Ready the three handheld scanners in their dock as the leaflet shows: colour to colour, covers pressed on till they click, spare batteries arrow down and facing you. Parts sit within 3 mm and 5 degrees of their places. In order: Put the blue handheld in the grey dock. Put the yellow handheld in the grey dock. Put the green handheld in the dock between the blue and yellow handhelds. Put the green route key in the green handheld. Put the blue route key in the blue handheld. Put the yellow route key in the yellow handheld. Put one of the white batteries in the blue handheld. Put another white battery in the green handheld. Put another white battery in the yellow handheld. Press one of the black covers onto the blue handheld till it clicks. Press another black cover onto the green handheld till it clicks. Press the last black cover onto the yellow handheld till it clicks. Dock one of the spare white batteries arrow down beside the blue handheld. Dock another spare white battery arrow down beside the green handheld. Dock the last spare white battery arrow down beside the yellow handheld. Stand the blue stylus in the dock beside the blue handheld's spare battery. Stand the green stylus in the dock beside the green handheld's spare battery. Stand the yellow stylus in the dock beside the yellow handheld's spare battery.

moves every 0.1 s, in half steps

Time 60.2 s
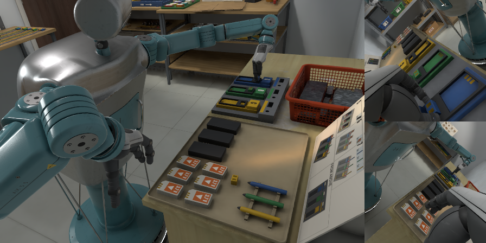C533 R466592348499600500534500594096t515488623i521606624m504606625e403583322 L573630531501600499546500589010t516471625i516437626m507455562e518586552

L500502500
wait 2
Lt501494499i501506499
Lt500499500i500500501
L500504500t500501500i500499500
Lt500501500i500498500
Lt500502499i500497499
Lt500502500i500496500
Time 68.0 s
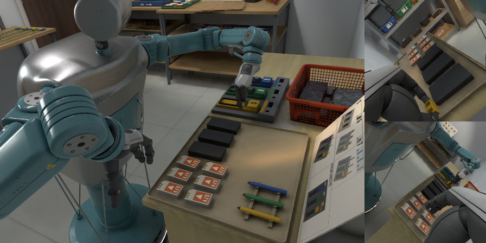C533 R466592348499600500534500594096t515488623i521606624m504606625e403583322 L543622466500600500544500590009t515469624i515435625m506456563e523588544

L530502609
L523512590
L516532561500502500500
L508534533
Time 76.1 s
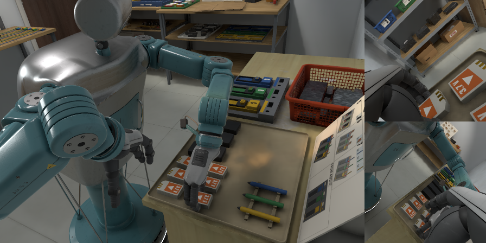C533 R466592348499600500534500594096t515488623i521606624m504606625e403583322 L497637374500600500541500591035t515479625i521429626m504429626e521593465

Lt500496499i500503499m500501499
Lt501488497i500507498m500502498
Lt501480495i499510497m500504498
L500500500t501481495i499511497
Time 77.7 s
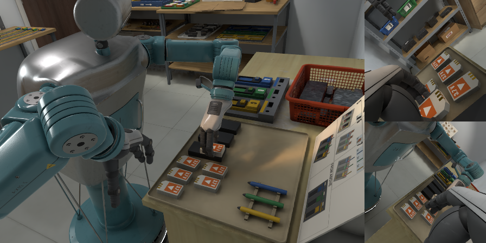C533 R466592348500600500534500594096t515488623i521606624m504606625e403583322 L511624410501600499541501591033t515477624i521430625m504429625e533587499

L540496603502502502500e500504602
L540496603e492502602
L540494603502502500500
L540494603502502500500
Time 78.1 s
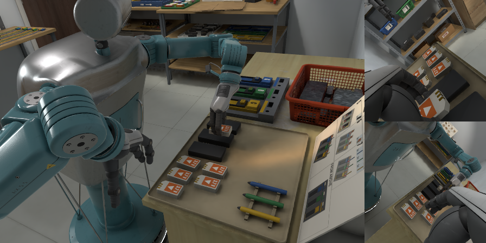C533 R466592348499600500534500594096t515488623i521606624m504606625e403583322 L519623432500600499542501591033t515477624i521430625m504429625e532588521

L540494603
L540496603502502500500
L540496603
L540498603e460490579
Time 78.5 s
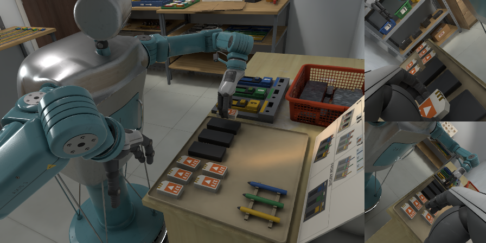C533 R466592348499600500534500594096t515488623i521606624m504606625e403583322 L528622454500600499543500590033t515477624i521430625m504429625e525588540

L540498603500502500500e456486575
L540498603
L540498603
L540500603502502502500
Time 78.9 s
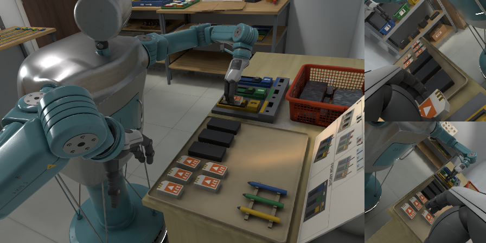C533 R466592348499600500534500594096t515488623i521606624m504606625e403583322 L537622476500600499544501590033t515477624i521430625m504429625e515586555

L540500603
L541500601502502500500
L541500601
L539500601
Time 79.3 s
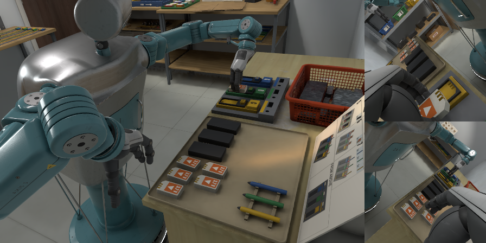C533 R466592348499600500534500594096t515488623i521606624m504606625e403583322 L545622498500600499545501589032t515477624i521430625m504430625e508584563

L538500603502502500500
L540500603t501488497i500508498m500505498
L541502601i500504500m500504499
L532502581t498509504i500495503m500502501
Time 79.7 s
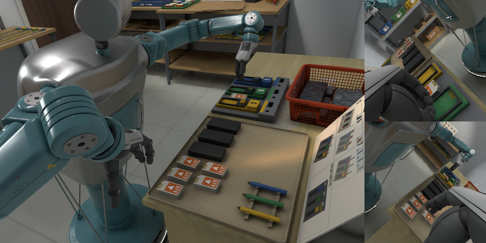C533 R466592348499600500534500594096t515488623i521606624m504606625e403583322 L553621520499600499546501589004t517459620i521443622m504437623e504583566

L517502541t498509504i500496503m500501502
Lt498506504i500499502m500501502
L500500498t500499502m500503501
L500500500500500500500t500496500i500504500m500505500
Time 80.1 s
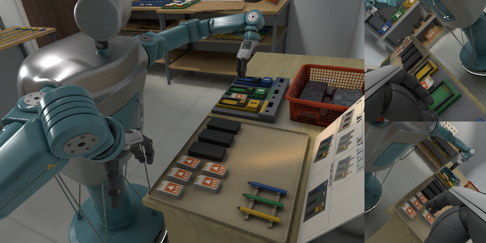C533 R466592348499600500534500594096t515488623i521606624m504606625e403583322 L555622523500600500546501589011t515466625i521441625m504439625e504583566

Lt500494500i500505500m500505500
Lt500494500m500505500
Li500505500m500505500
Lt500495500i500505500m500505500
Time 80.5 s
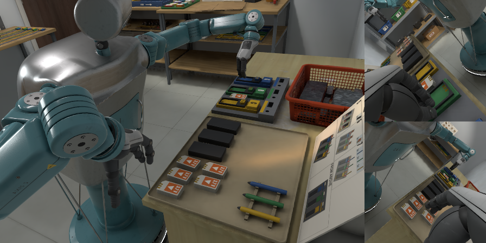C533 R466592348499600500534500594096t515488623i521606624m504606625e403583322 L555622523500600499546501589000t515460625i521446626m504446625e504583566

L498500496500492498500t500507500i500493500m500494500
L497500490502478494500t500514500i500490499m500487500
L493498487503468492500t500519500i500484501m500483500
L493498487503464492500t500519500i500480500m500483500
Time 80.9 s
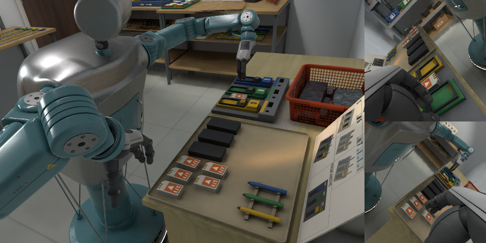C533 R466592348499600500534500594096t515488623i521606624m504606625e403583322 L554622521504600501530498595026t515474625i521434626m504432625e500581569

L493498485503464492500t500519500i500479500m500482500
L493500485503464492500t500519499i500480499m500483500
L493500485501466492500t500515500i500485500m500485500
L495498486501466492500
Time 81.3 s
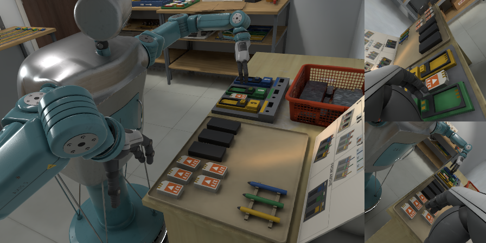C533 R466592348499600500534500594096t515488623i521606624m504606625e403583322 L553621518509600505504495600070t515495625i521410626m504412626e492578573

L495498486503464490500t500504500
L495500486503464490500
L493500485503464492500
L493500485503466492500
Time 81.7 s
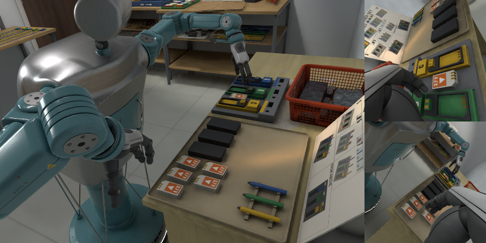C533 R466592348499600500534500594096t515488623i521606624m504606625e403583322 L552621515513599510477493597073t515497625i521409626m504409626e486575576

L495498486503466492500
L495498486503464492500
L493500485503464492500
L493500483503464490500
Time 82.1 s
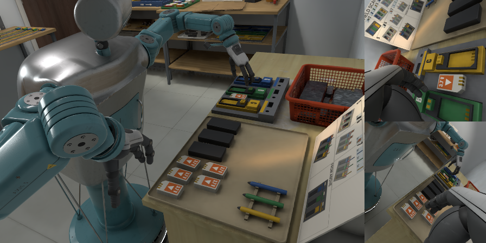C533 R466592348499600500534500594096t515488623i521606624m504606625e403583322 L551621512515598516455493589074t515497625i521409626m504409626e483573577

L495500484503464490500
L495502484503466492500
L493502483503466492500
L495502484503464492500
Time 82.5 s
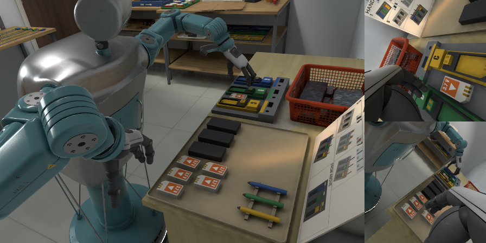C533 R466592348499600500534500594096t515488623i521606624m504606625e403583322 L550621509517596522433494574074t515497625i521409626m504409626e485573576

L495502486503464492500
L495502486503464492500
L495504482503466492500
L494506477503468492500
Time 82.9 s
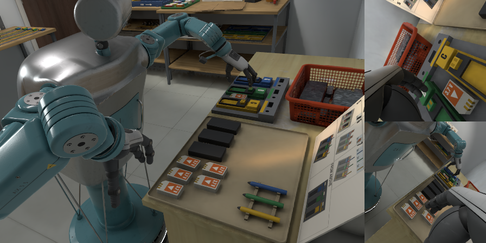C533 R466592348499600500534500594096t515488623i521606624m504606625e403583322 L548622505515594529415498552074t515497625i521409626m504409626e492577573

L490510469502476494500
L485520461500488496500
L487520465
hold
